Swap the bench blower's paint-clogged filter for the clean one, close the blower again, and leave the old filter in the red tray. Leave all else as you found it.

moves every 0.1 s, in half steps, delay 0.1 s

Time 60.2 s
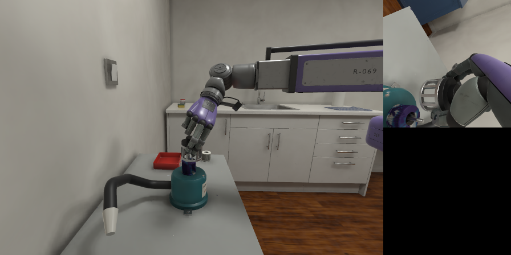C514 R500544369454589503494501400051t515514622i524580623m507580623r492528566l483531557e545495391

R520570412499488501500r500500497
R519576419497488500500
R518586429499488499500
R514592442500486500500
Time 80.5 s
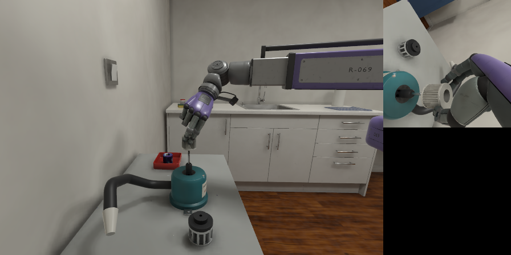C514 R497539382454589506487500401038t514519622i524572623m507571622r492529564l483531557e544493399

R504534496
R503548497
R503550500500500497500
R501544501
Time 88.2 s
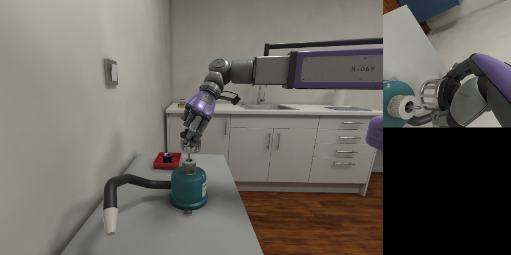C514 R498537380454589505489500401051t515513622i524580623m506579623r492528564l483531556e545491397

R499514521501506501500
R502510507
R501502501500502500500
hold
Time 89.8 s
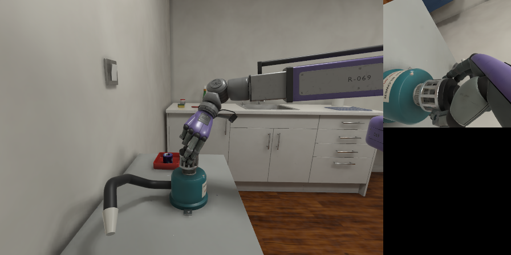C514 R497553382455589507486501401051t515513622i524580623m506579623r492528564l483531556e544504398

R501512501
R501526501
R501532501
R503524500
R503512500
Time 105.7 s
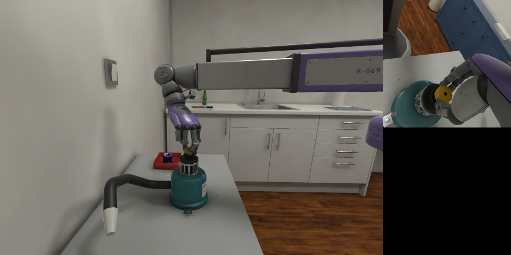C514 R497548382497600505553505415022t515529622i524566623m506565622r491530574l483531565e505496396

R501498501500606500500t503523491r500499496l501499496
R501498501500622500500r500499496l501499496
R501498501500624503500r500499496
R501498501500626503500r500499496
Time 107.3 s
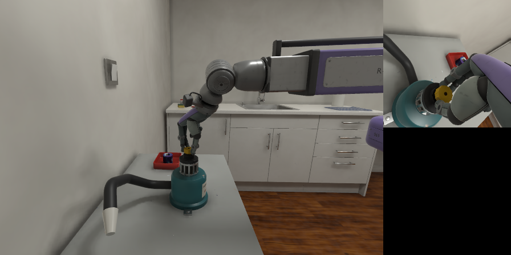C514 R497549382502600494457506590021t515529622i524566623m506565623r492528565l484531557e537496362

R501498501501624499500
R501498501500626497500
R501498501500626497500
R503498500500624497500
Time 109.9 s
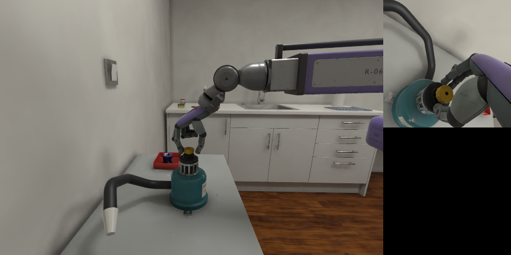C514 R497549382507600501400507505035t515522622i524572623m507572623r491531578l482532570e546496380

R500496503496376502500
R500496503496374502500l500500501
R500496500497376500500
R501498501497376500500
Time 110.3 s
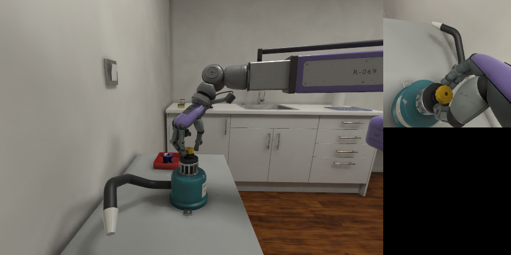C514 R497549382504600505429506430035t515522622i524572623m507572623r491531578l482532570e536496395

R501498501497376500500
R501496501497376497500
R501496501499376499500
R501496501499374499500
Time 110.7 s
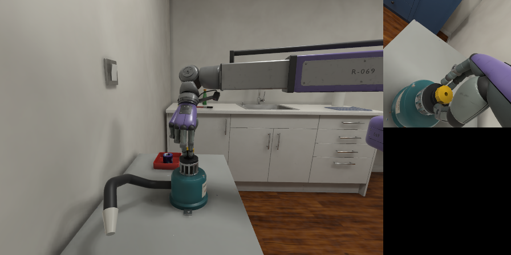C514 R497549382500600506494506400035t515522622i524572623m507572623r491531578l482532570e522496400

R503498500497382497500
R501496501498422496500
R501498499500466497500
R501496501
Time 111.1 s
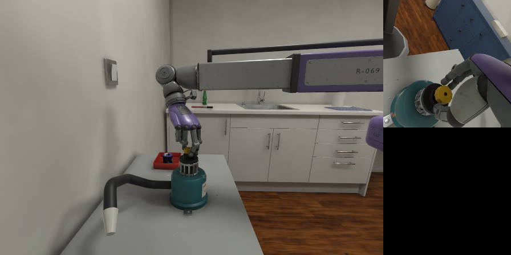C514 R497549382497600504555505417035t515522622i524572623m507572623r491531578l482532570e505496396

hold
hold
Rt500504500i500498500m500497500
Rt500505500i500496500m500495500
Rt500505500
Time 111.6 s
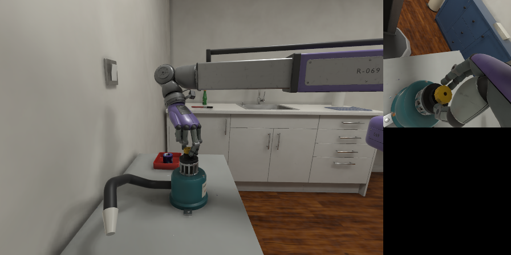C514 R497548382497600504556505417032t515524622i524571623m507571623r491531578l482532570e504496395

Rt500505500i500496500m500495500
Rt500499500i500496500m500495500
Rt500499500i500496500m499500500
Rt500506498i499499500m500498499
Rt501515496i499495499m500494498r500499496l501500498
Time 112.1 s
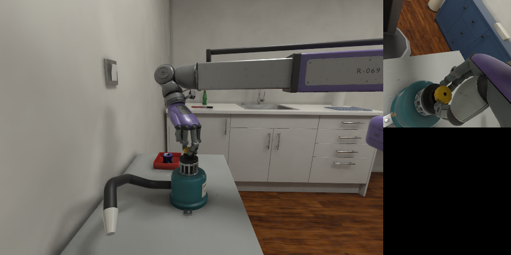C514 R497548382497600504556505417026t515526622i524567623m506567623r491531578l482532570e504496395

Rt502521493i498491498m500490496l501499496
Rt502516495i499492498m499492497r500499496l502499496
R503498500500524500500t502516495i499491498m499491497r500499496l502499496
R503498500500568500500r500499496l502500496
R503498500500606500500t502517495m500491497r500499496l501499496
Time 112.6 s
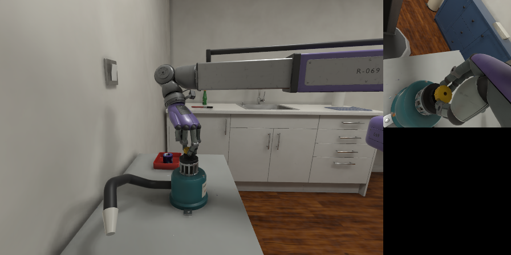C514 R497548382498600505548505412023t515528622i524566623m506566623r492530574l483531565e507496397

R503498500500622500500t502519494i499491498m500491497r500499496l501499496
R501498501501626501500t503521493i499490498m500489496r500499496l500499496
R501498501500624503500t504523492r500499496
R503498500500624503500r500499496
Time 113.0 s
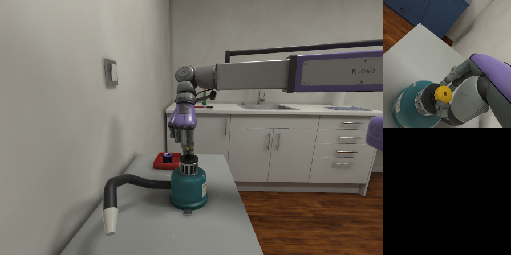C514 R497548382502600506480506402022t514528622i524566623m506566623r492529570l484530560e522496400

R503498500500624503500i498490497r500500496l500501499
R503498500501626501500i498489497r500500496
R503498500501624501500
R503498500501624501500
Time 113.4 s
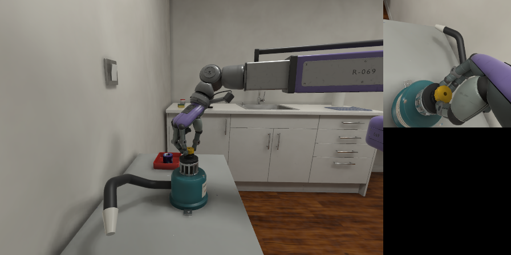C514 R497549382506600503414506449022t514529622i524566623m506566623r492528566l483530558e540496392

R503498500503624503500
R503498500503624503500
R503498500503626503500
R501498501503624500500
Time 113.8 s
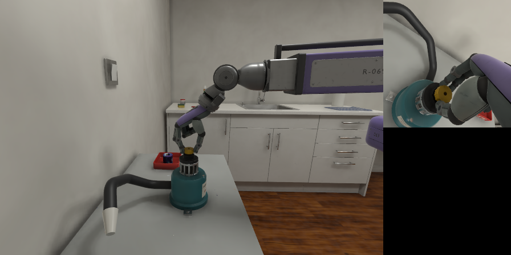C514 R497549382506600498404506529022t514529622i524566623m506566623r492528566l483531557e547496376

R500498500503624500500
R500498500503626500500
R501498501503626500500
R501498501501626499500
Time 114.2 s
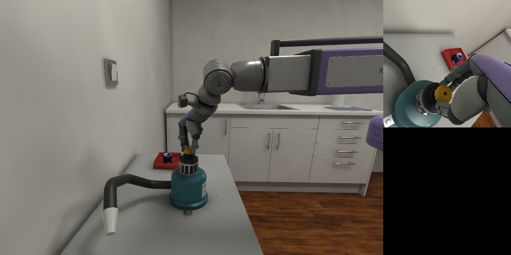C514 R497549382501600494467506594022t514529622i524566623m506566623r492528566l483531557e532496359

R501498501501624499500t505522491m499488495r500501497l501500500
R501498501500624497500
R501498501500626497500
R501498501500600497500
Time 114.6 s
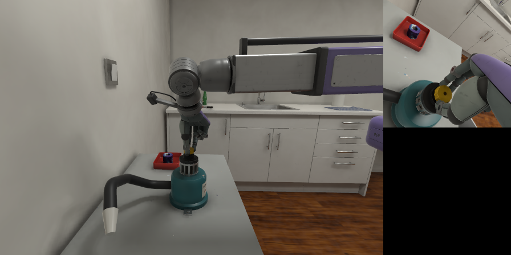C514 R497549382497600495538506592022t515529622i524566623m506565622r492529565l483531557e517496358

R500498503500556497500
hold
hold
hold
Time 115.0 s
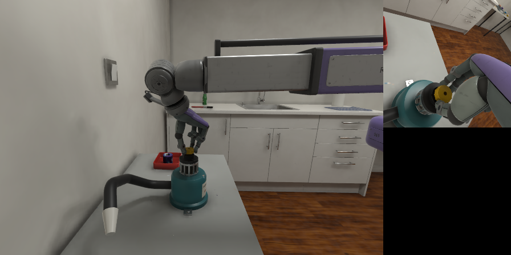C514 R497549382496600496575505566022t515529622i524566623m505565622r492529564l483531556e506496363

Rt502511497i499494499m500495499r500500499
R501498501500498500500t500500501i500499500m500501500r500500501l501500500
R501498501500496500500t500499500i500501500r499500500l499500500
R501498501500488500500r500500499l499500500
R500498503500452500500t500500499i500501500m500501500r500500499l500500501
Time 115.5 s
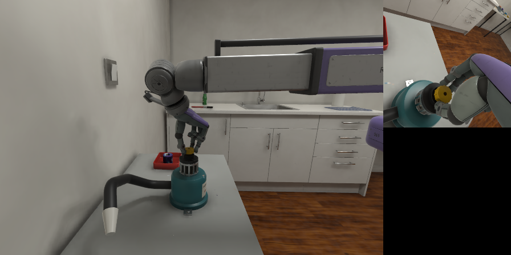C514 R497549382496600496574505567025t514527622i524568623m505567623r492529565l483531556e506496362

R501498501500410500500t500499500i500501500l501500500
R503498500500384500500t500496500i500504500m500504500
R504498501500376500500i500503500
R503498503499374501500t500498500i500501500
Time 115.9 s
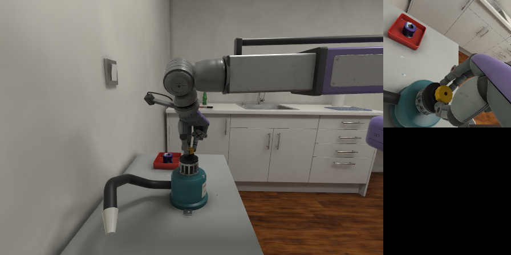C514 R497549382500600495524505597030t514525622i524570623m505570623r493529564l483531556e517496358

R501498501500374503500t500499500i500501500r500500503l500499505
R501498501500374503500m501501500r499501510l500500509
R501496501500376503500i499501500l500500507
R501496501499378501500l499502509
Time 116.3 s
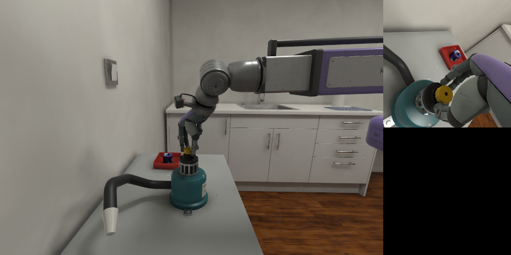C514 R497549382505600496436506576033t514523622i524572623m506572623r492529572l483530563e540496365

R501496501499376501500t501500500r500501503
R501498501497376503500r500501503l500501504
R501498501497376503500r500501503l500501502
R501496501497376503500l500501502
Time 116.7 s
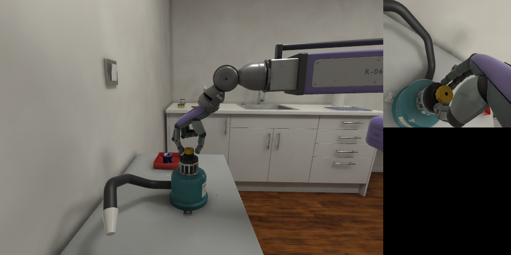C514 R497549382507600500401507515034t515523622i523572623m506572623r492531576l482531568e546496376

R501496501497376503500l500501502
R501496501497376503500
R501498501497376500500
R500496503497374500500
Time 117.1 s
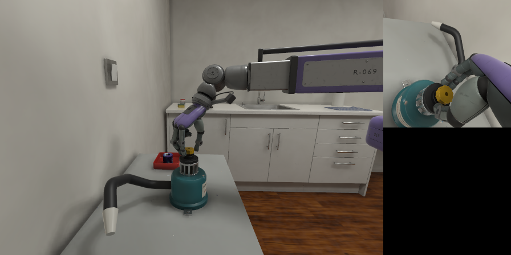C514 R497549382504600505422506437034t515523622i523572623m506572623r492531578l482532570e540496392

R500496500497374500500l500500501
R501496501499376499500
R501498501499376499500
R501498501498376496500
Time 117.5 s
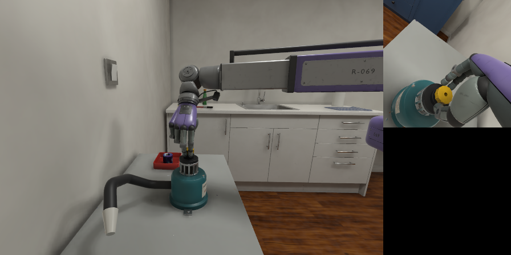C514 R497549382499600506494506400034t515523622i523572623m506572623r492531578l482532570e522496400

R501498501498384496500
R501496501500420497500
R503496500499464499500
R503496500
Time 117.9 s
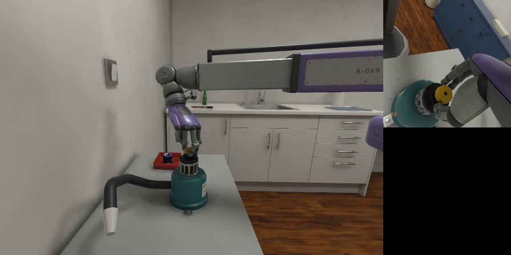C514 R497549382496600504556506418034t515523622i523572623m506572623r492531578l482532570e505496395

hold
hold
Rt500503500i500497500m500497500
Rt500505500i500496500m500495500
Ri500495500
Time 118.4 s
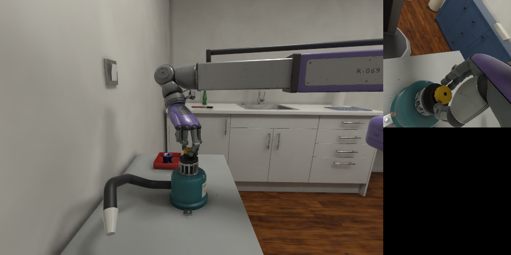C514 R497549382497600504557505418031t515524622i523570623m506571623r492531578l482532570e504496395

Rt500504500i500495500m500495500
Rt500499500i500495500m500495500
Rt500503499i500498500m500498500
Rt501513496i499495499m500495498r500499497l501500498
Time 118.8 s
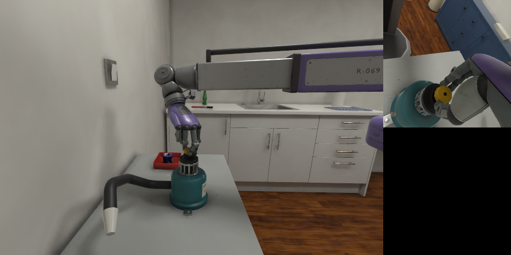C514 R497549382497600504557505418025t515526622i524566623m506566623r492531578l482532570e504496395

Rt502522493i499491498m500492496r500499496l502499496
R501498501500526500500t502523491i499489497m499490495r500499496
R501498501500570500500t502523492i499488497m499488496r500499496l502499496
R503498500500606500500i498488497r500499496l502499496
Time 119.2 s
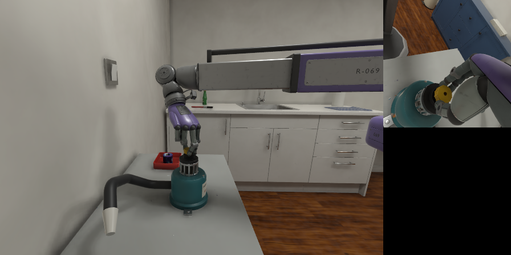C514 R497549382498600505547505412021t515529621i524566623m506566622r492530575l483531567e505496396

R503498500500620500500m500489496r500499496
R503498500501622501500r500499496l501499496
R501498501501624501500r500499496
R501498501500624503500
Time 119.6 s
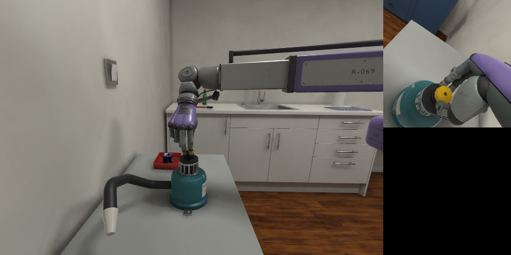C514 R497549382503600505461506408021t514529622i524565623m506565623r492529570l484530561e527496399

R501498501500626503500t504523492r500499496l500500498
R501498501501624501500
R501498501501624501500i498488497r500500496
R503498500503624503500t505522492l500501499
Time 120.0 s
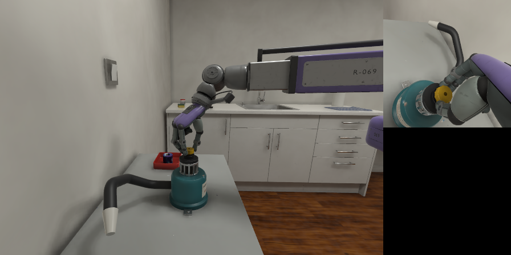C514 R497549382507600501406506468021t514529622i524565623m506565623r492528567l483530559e543496388

R503498500503624503500
R503498500503624500500r500500497l500501499
R501498501503624500500
R501498501503624500500
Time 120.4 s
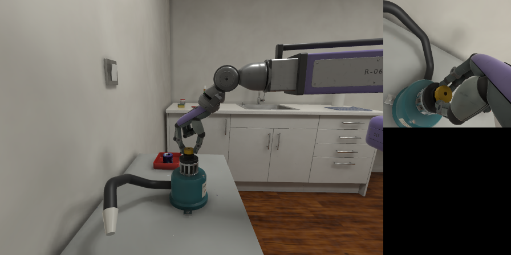C514 R497549382506600496413507548021t515529622i524566623m506565623r492528565l483531557e545496372

R501498501504624501500
R501498501503626500500r499501498
R501498501503626500500
R501498501501624499500
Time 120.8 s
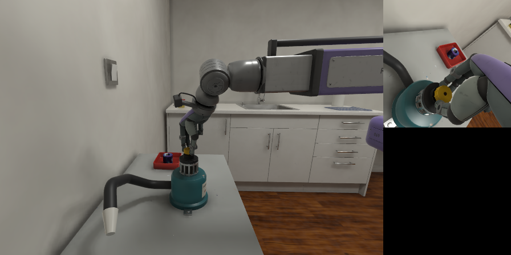C514 R497549382500600494477506597021t515529622i524565623m506565622r492529564l483531557e532496360

R501498501503624497500
R501498501500626497500
R501498501500626497500
R501498501500600497500
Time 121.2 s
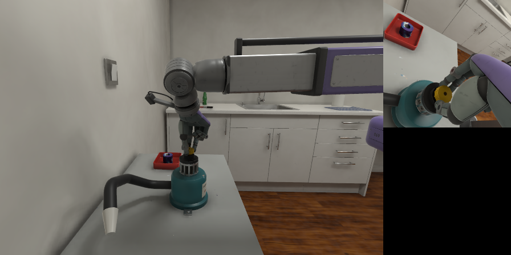C514 R497549382496600495547506588021t515529622i524565623m506565622r492529564l483531557e517496358

R501498501500554497500
R501498501500518497500
hold
hold
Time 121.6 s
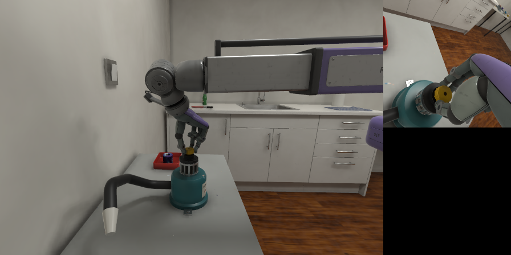C514 R497549382496600497575505566021t515529622i524565623m506565622r492529564l483531557e506496362

Rt503517494i498490497m500492497r500500499
Rt501506498i499497499m500497499
R501498501500498500500t500499500i500501500m500501500r499500500
R501498501500488500500r499500500
R501498501499450501500t500499500i500501500m500501500r500500499
R501498501499410501500i500501500m500501500r500500499
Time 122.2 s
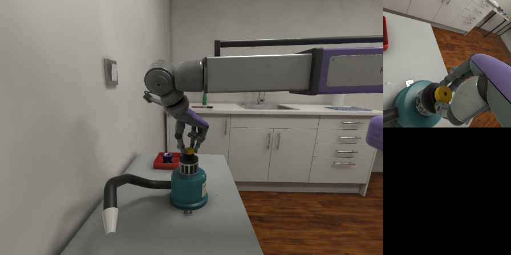C514 R497549382497600497573505568025t515527622i524567623m506567623r492529565l483531557e506496362

R501498501500384500500t500497500i500503500m500502500
R501498501500376500500t500495500i500505500m500505500r500500503l500500503
R501498501500376500500t500496500i500504500m500505500r500499505l500500505
R503498503500376503500t500498500m500503500r500502509l500501510
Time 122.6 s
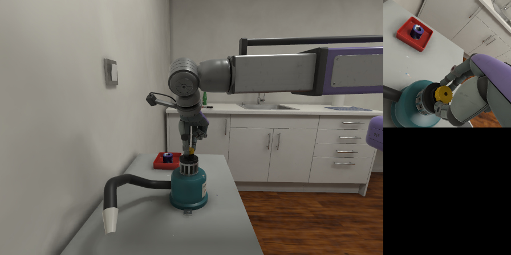C514 R497549382501600494503506600032t515524622i524571623m506571623r492528566l482531558e527496358

R504498501500376503500l500501506
R504498501500376503500i499500500m500499500r500501504
R501498501499378501500r499501503l500501502
R501498501499376501500r499501504l500501505
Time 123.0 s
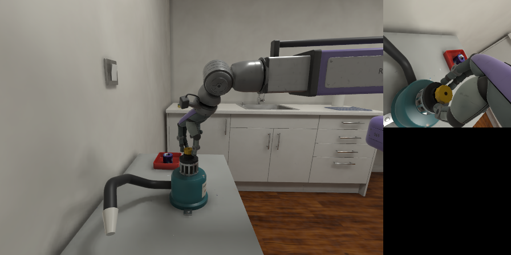C514 R497549382505600496436506576035t515523622i524573623m506573623r492530574l482532565e541496365

R501496501497376503500l500501505
R501496501497376503500l500501502
R500496503497378503500l500500502
R499496501496376502500
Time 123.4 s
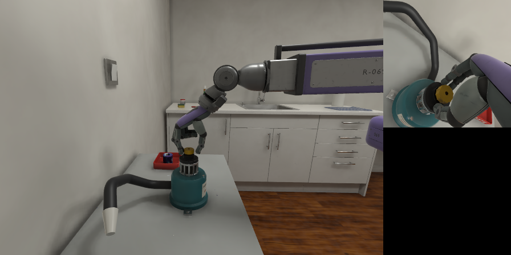C514 R497549382507600501400507504034t515523622i523572623m506572623r491531578l482532569e547496380

R499496501496376502500
R500496500497376500500
R501498501497376500500
R501498501496376499500
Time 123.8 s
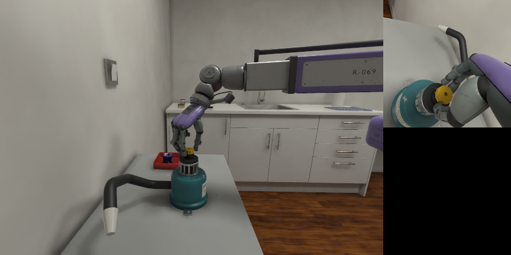C514 R497549382504600505429506430034t515523622i523572623m506572623r491531578l482532570e536496395

R501498501497376497500
R501496501499376499500
R501496501499376499500
R501496501497384497500
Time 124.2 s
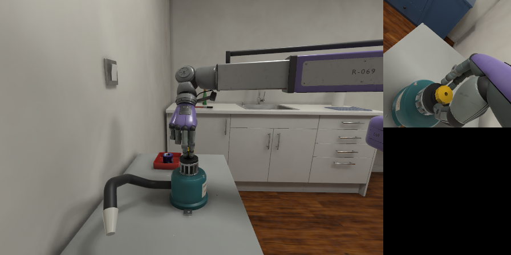C514 R497549382499600506505506400034t515523622i523572623m506572623r491531578l482532570e517496400

R501496501498422496500
R501496499500464497500
R503498500
hold
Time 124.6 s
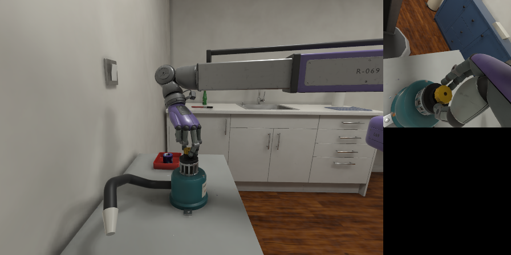C514 R497549382497600504557505418034t515523622i523572623m506572623r491531578l482532570e504496395

hold
Rt500504500i500496500m500497500
Rt500505500i500495500m500495500
Rt500505500i500495500
Rt500504500i500494500m500495500
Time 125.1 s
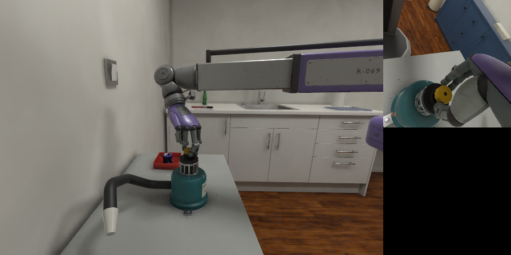C514 R497549382497600504557505418027t515526622i523569623m506568623r491531578l482532570e504496395

Rt500499500i500494500m500495500
Rt500499500i500499500m500495500
Rt501509498i499495499m500497499r500500498l501500500
Rt502519494i499491498m500494497r501499496l501499497
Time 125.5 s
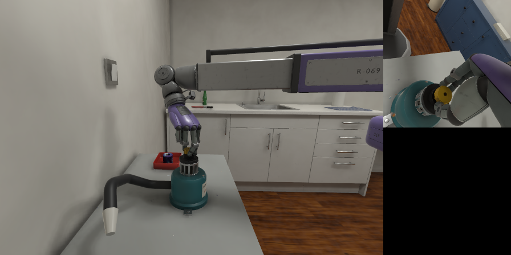C514 R497549382497600504557505418024t515526622i524566623m506565624r491531578l482532570e504496395

Rt502522493i499489497m500492496l502499496
Rt501516495i499491498m500493497r500499496
R501498501500526500500t502516495i498490498m500492497r500499496l502499496
R501498501500570500500r500499496l501499496
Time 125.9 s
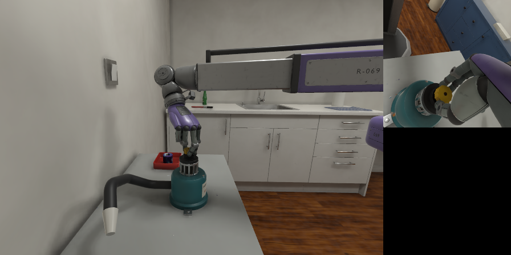C514 R497549382497600504556505417022t515528622i524566623m506565623r492530575l483531566e504496395

R501498501500606500500r500499496l501499496
R503498500500620500500t502518494i498488498m500491497r500499496l501500496
R501498501500624503500t502521493i498487497m500490496r500499496
R501498501500624503500t503523491m500488495r500499496l500500498
